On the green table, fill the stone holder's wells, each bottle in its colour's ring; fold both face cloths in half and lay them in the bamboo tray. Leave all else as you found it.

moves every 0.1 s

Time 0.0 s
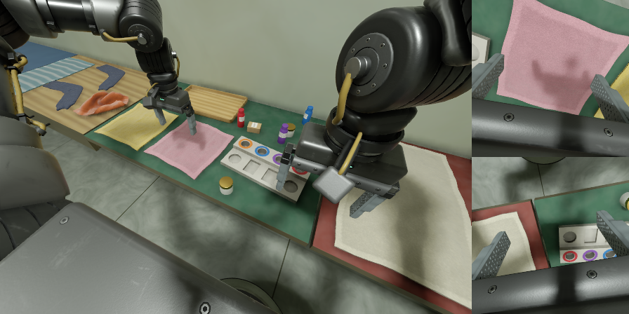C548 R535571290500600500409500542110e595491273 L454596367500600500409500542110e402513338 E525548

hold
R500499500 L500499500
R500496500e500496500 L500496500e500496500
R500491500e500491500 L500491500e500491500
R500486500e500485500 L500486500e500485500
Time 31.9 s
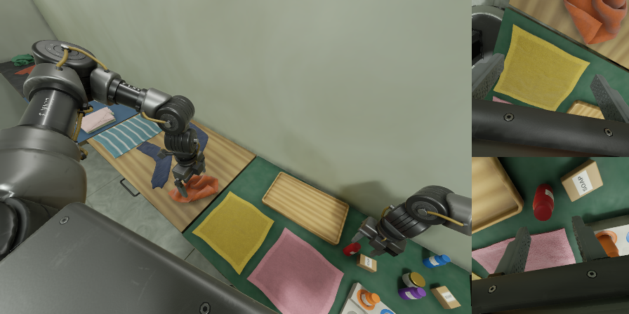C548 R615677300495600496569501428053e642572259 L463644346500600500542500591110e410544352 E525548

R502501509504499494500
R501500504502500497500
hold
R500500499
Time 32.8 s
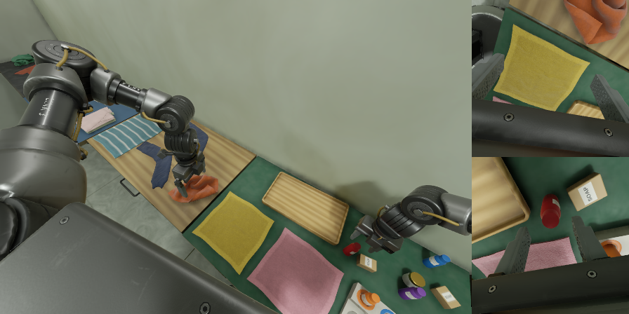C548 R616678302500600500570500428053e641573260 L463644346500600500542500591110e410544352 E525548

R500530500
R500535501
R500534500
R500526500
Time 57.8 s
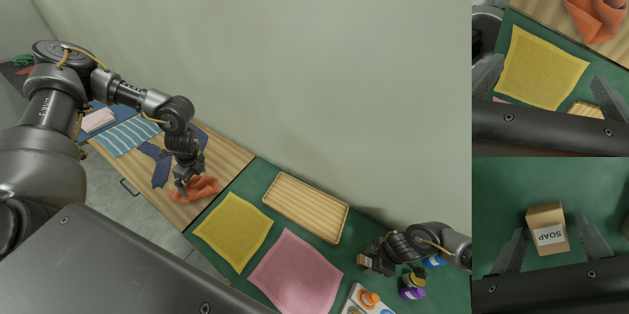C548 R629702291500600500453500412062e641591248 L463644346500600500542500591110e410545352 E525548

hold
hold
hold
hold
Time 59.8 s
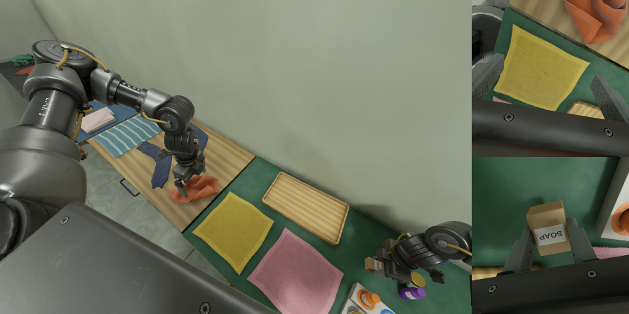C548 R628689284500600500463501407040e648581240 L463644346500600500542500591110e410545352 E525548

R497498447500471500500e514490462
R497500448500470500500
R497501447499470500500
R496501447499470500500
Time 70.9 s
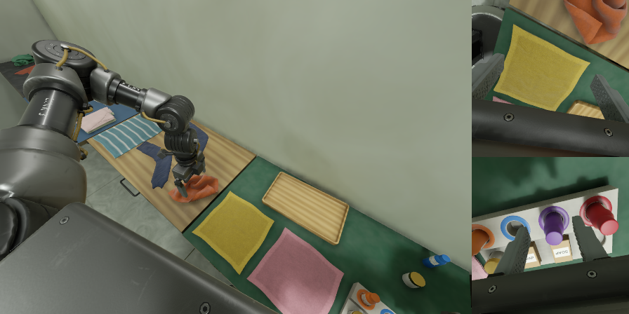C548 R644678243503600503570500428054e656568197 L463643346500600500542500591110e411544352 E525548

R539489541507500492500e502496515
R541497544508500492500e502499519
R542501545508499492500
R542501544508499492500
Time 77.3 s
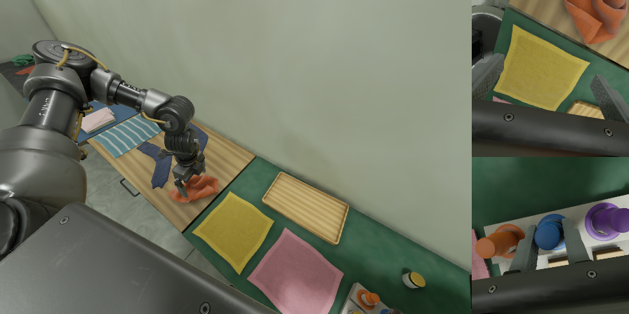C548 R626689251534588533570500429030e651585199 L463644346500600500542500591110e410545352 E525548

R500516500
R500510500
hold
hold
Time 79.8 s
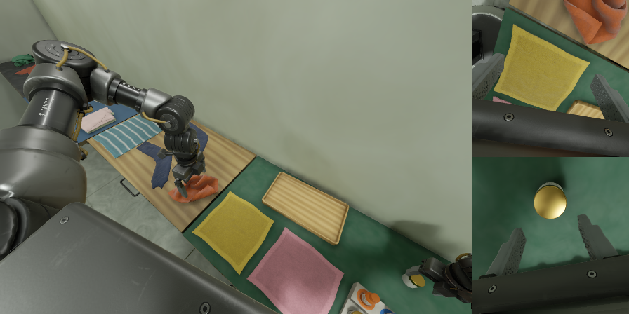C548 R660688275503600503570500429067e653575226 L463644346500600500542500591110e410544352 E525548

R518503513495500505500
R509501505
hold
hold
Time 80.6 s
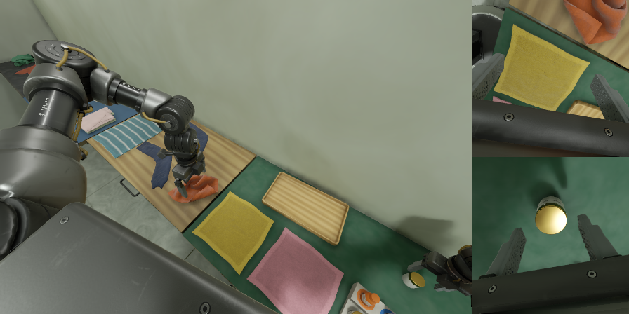C548 R664690277500600500570500429067e651577234 L463644346500600500542500591110e410545352 E525548

R501521500
R500526500
R500524500
R500517500
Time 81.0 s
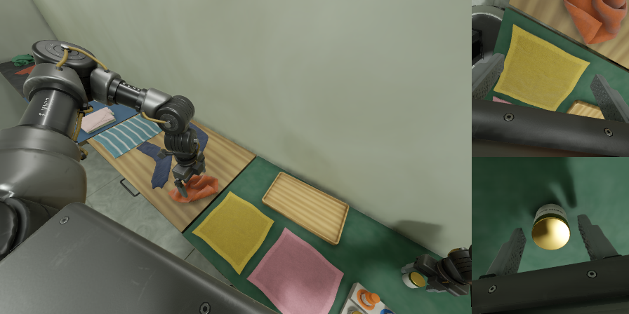C548 R664699277500600500570500429067e648584237 L463644346500600500542500591110e410545352 E525548

R500509500
hold
hold
hold
hold
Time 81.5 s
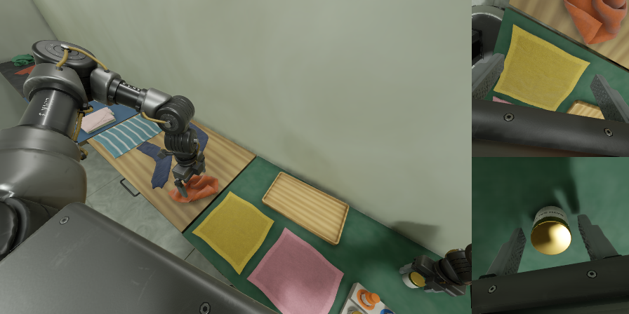C548 R664700277500600500570500429067e647585238 L463644346500600500542500591110e410545352 E525548

R500500500500500500475
hold
hold
hold
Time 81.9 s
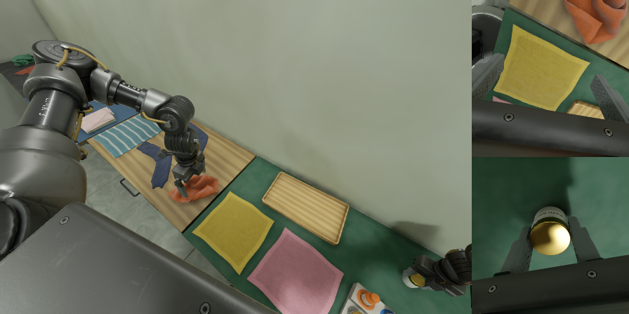C548 R664700277500600500570500429044e647585238 L463644346500600500542500591110e410545352 E525548

hold
R500499500500500500496
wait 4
R500493500
R500483499
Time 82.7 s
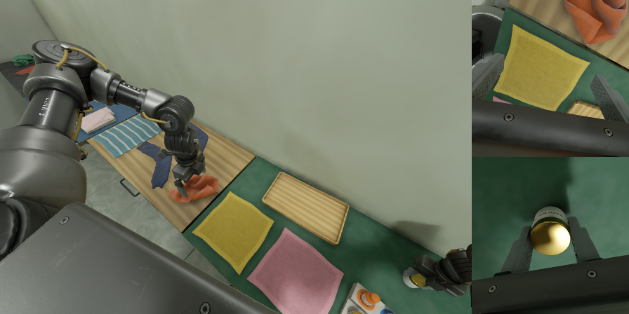C548 R664699277500600500570500429044e648585237 L463644346500600500542500591110e410545352 E525548

R499468498
R497457493
R493453482
R488458470
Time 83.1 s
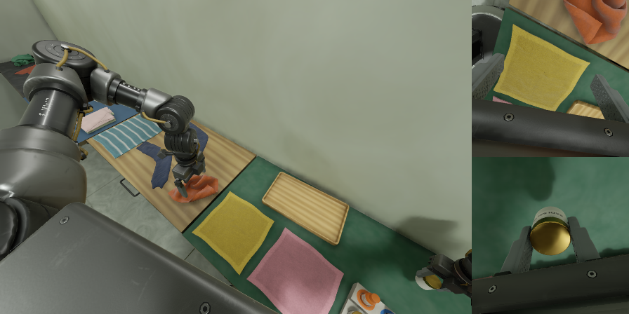C548 R662683272500600500570500429044e653574229 L463644346500600500542500591110e410545352 E525548

R483470458e512474455
R481482452e507483452
R480489448e504487452
R480491447499500500500e501490450
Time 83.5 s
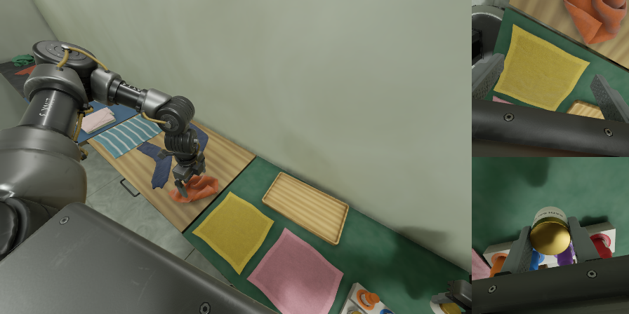C548 R655675254500600500570500429044e656566210 L463644346500600500542500591110e410544352 E525548

R479492447e498492450
R479492447e495492449
R479492447e493490450
R479492447e490489451
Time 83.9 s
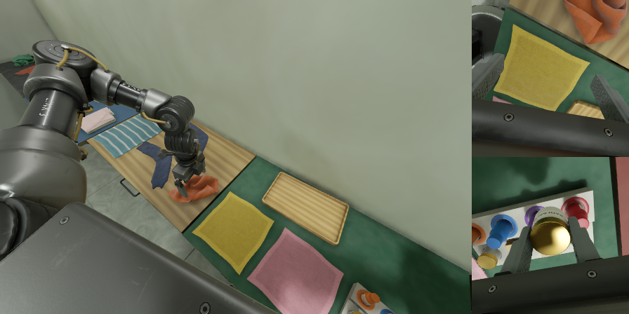C548 R647672233501600500570499429044e655563190 L463644346500600500542500591110e410544352 E525548

R479494448
R480500448
R483516455
R487532465
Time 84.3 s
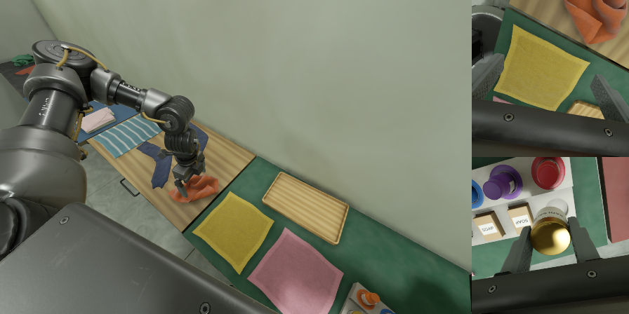C548 R639675215500600500570500429044e650559174 L463644346500600500542500591110e411545352 E525548

R493544480
R497547492
R500539499
R500526500e502518515
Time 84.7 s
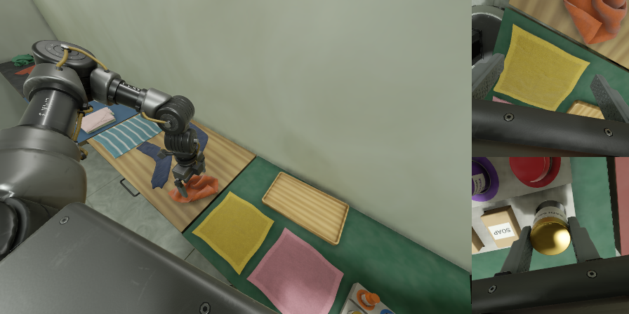C548 R638691210500600499570500429044e652566182 L463644346500600500542500591110e410545351 E525548

R499512500
hold
hold
hold
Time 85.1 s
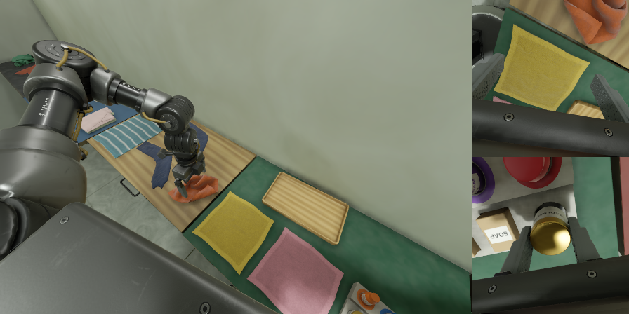C548 R638693211500600500570500429044e653569183 L463644346500600500542500591110e411545352 E525548

hold
hold
R501504500
R501509499
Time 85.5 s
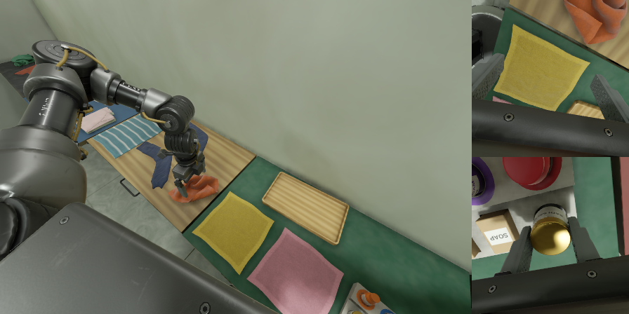C548 R638694211500600500570500429044e652569183 L463644346500600500542500591110e410545352 E525548

R500513499
R500513500
R500508501
R500503500
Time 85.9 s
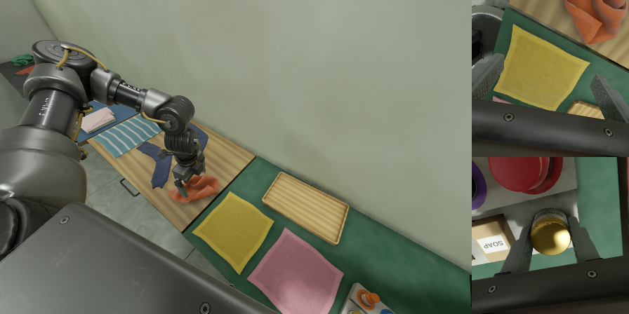C548 R638698210500600500570500429044e652572186 L463644346500600500542500591110e410545352 E525548

hold
hold
R500501500500499500517 L506502496500501500460
R500499500 L514506492500502500460
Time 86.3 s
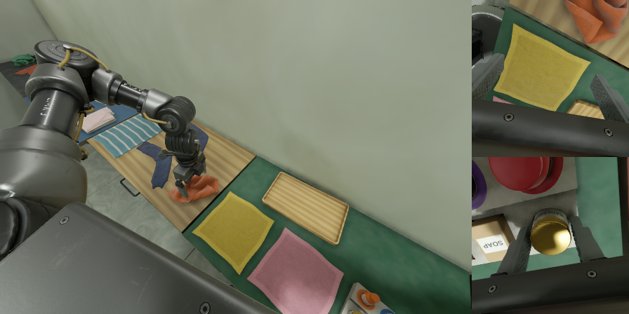C548 R638699211500600500571500429057e653572186 L464644345500600500542500591106e411545352 E525548

R500493500 L526511484500503500460
R500485501500501500500 L536515478500504500461
R495473505500504500500 L543517473500506500500
R487465511500508501500 L545518472500506500500e562515510
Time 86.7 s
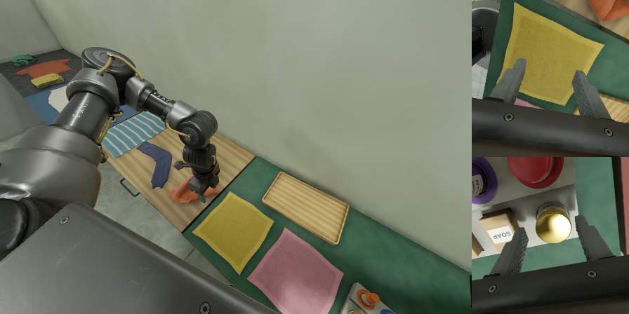C548 R636691212500600500568500427061e652569183 L478650336500600500548500588060e427550357 E525548

R475468521500517500500 L545518472500506500500
R464477529500527500500 L545519473500506499500
R458485535500533500500 L545519473500506499500
R458488537500534500500 L546519473500506500500e561518494
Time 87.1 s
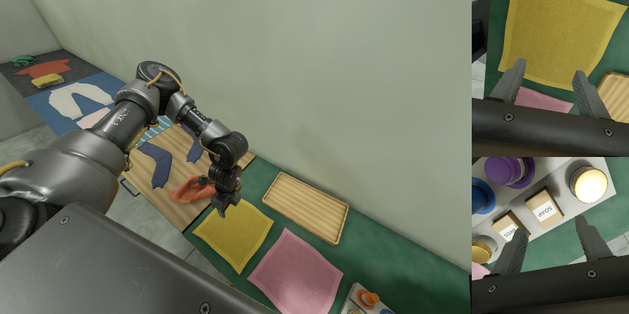C548 R623682223500600500538500407061e653569187 L496658326500600501555500583060e452557358 E525548

R458490536500534500500 L546519472500506500500e560517490
R458490535500535500500e504520557 L546519472500506500500
R458489534500535501500 L545518472500506500500
R458489535500534500500 L544518472500506499500
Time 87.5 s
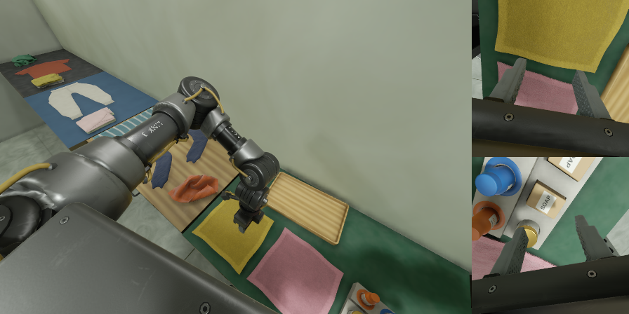C548 R606678237500600500492500400061e654576207 L514665314499600500562500579060e475564353 E525548

R457489535499534500500 L543518473500505499500
R458489536499534500500 L540517475500505499500
R459489534500534500500 L532513481500504500500
R462491531500532500500e472504574 L521508487500503500500
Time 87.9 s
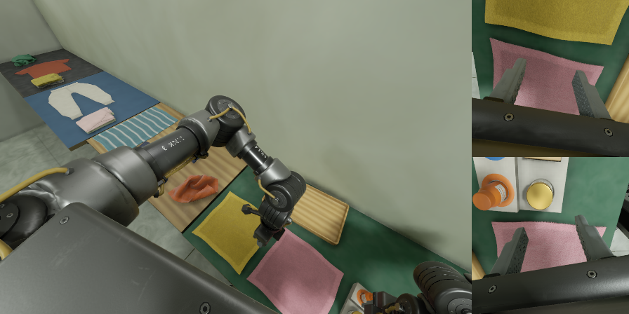C548 R590674251500600500449500414061e648582238 L529671305499600500567500575060e491572344 E525548

R470493523500525500500 L509503494
R480495516500517500500 L502501498
R490497507
R497499503500503500500
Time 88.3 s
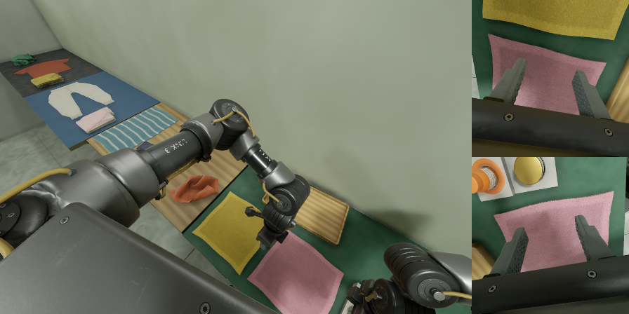C548 R584672256500600500433500425061e641583254 L531672304500600500567500574060e495573342 E525548

hold
hold
hold
R498505501500500500481 L502506499500500500482
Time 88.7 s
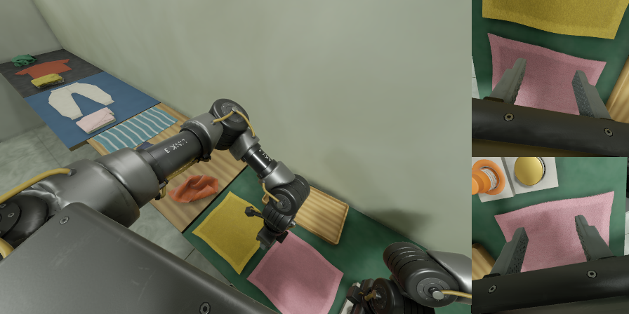C548 R583672257500600500433500426061e640583255 L530672304500600500567500574060e494573342 E525548

R498513503 L505514498e505508495
R497528507 L511527495e510517489
R497540511 L517539493
R496548513500501501500 L520548491
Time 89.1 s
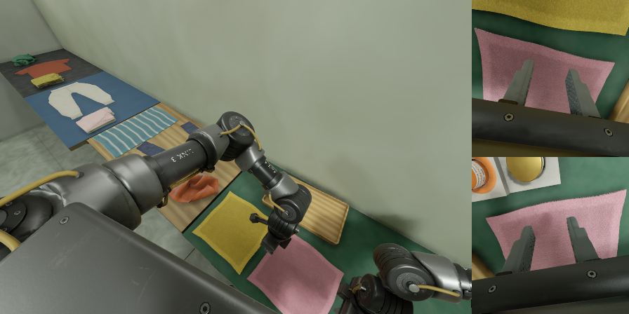C548 R582684260500600500433500426042e639589253 L536684302499600500567500574042e498579338 E525548

R495550512 L519551492500501499500e506545476
R496547508 L512547495e500543479
R497540504 L505540497e495537483
R499527501 L501528500e494527488
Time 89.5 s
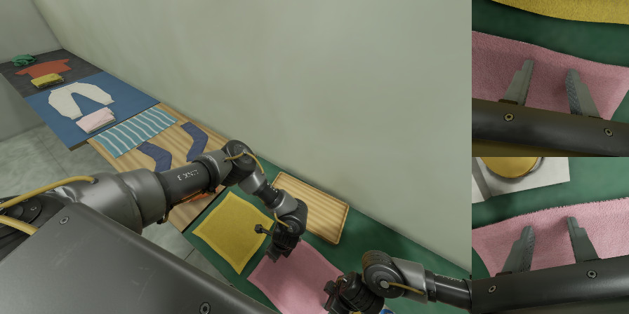C548 R581702263500600500432499426042e635601250 L540702300500600500568500573042e499595329 E525548

R500517500 L499518500e493519493
R500508500 L499508500
L500503499
R500501499
hold
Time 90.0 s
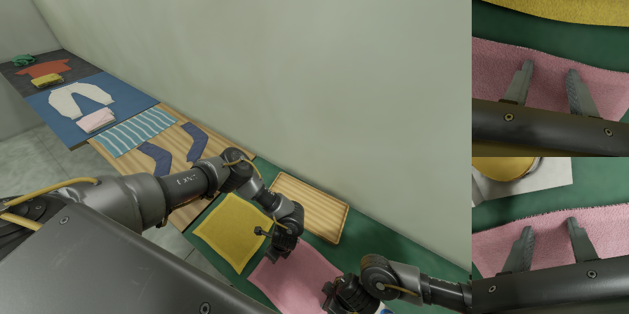C548 R581705263500600500432500426042e634603248 L540705301500600500568499574042e498600327 E525548

hold
R500502499500500500490 L500502499500500500490
R500503499500500500490 L500503499500500500490
R500503499499500500490 L500503499499500500490
R501502500499500500490 L500503501500500500490
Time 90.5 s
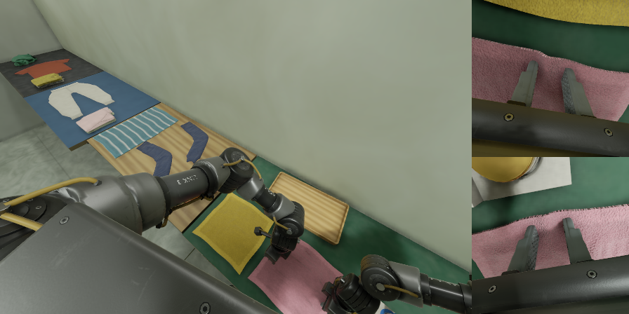C548 R581705263500600500432500426032e634603249 L540705301500600500568500573031e498600328 E525548

R501502500500500500490 L500503501500500500490
R501503500500500500490 L500502501500500500490
R501502500500500500490 L500502501500499500490
R501502500500500500493 L500502501500499500493
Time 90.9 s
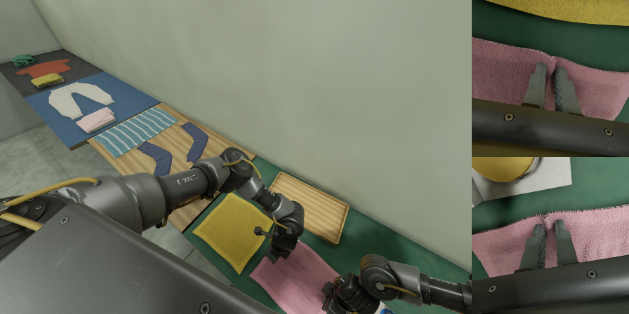C548 R581705263500600500433500426014e634603249 L540705300500600500568500574013e498600328 E525548

R501500500500500500493 L500500501500500500494
R500496500 L501497502
R500493500 L501493502
R500490500 L500490501
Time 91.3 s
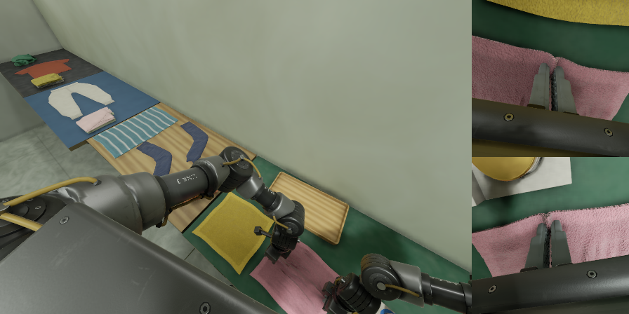C548 R581703263500600500433500426005e634602248 L540703300500600500568500574005e497599328 E525548

R500491499 L499491500
R500494500 L499494500
R500497500 L500497500
hold
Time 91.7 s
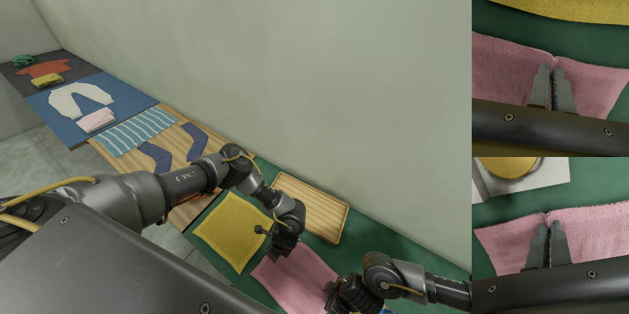C548 R581701263500600500433500426005e635601249 L540701301501600500568500574005e497598329 E525548

hold
hold
hold
R500494500 L500493500
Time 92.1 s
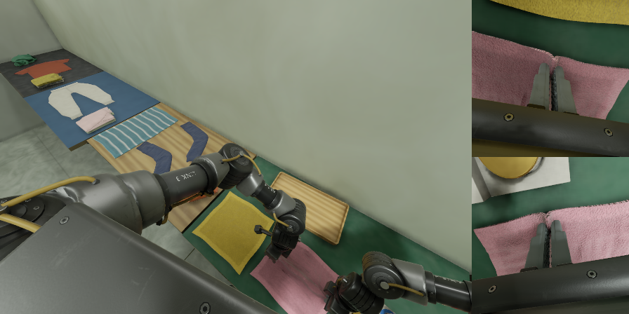C548 R581701263500600500433500426005e635601249 L540701300500600500568500574005e497598329 E525548

R500486500e502490507 L500485500
R500472500 L500471500
R500460500 L499461500
R500450500 L499451500
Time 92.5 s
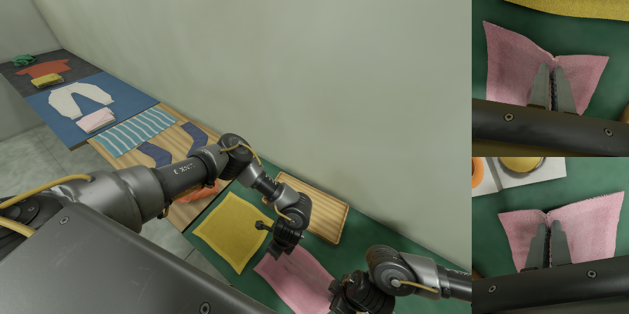C548 R581688263500600501433500426005e636595252 L540688300501600500568499574005e497592333 E525548

R500446500 L499447500e504464514
R500445502e502455528 L501444501e508454513
R502446506e499447532 L502446506e508448510
R508456519501500498500e498451526 L506456518502499499500e501456510
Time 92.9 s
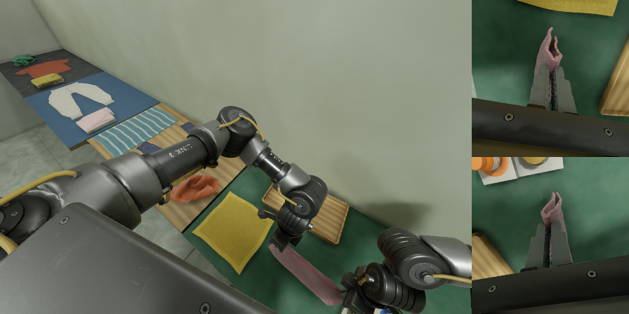C548 R581667264500600501433501426005e638578261 L540667302501600501568499574005e499575338 E525548

R513468534504499496500e497456519 L511469532504499497500e495468511
R518483547506498494500e495466516 L515484544507498495500
R520494552508498493500e495479512 L518495550508498494500
R521501555508498493500e496491508 L518501552509498493500
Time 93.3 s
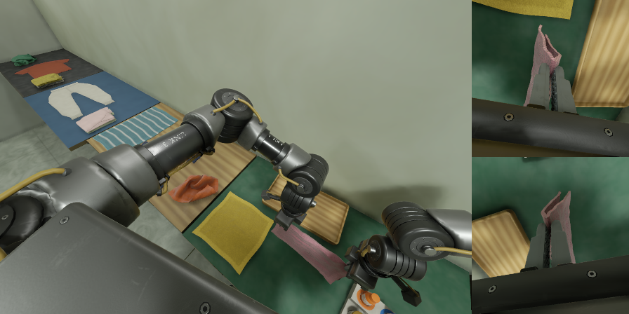C548 R589661283508599510435512425005e637565267 L547661319508599510565488575005e497566342 E525548

R522502555509498493500e494495507 L519502552509498493500
R521502555509497493500e495499506 L519502551509497493500e488505507
R521502554510497492500e495505505 L519501550509497492500e489507506
R521502554510497492500 L518502551509498492500e490506505
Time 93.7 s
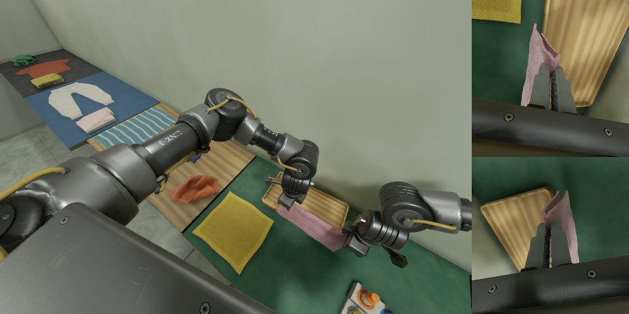C548 R597662304517596522439527425005e635564270 L554662339517596522561473575005e493567344 E525548

R521501554510498492500 L518501551510498492500e494503503
R521501555509498493500 L518502551510498493500e497504501
R521501555509498493500 L518501551510497493500e499503500
R521501554510498493500 L518501551509498492500e499504500
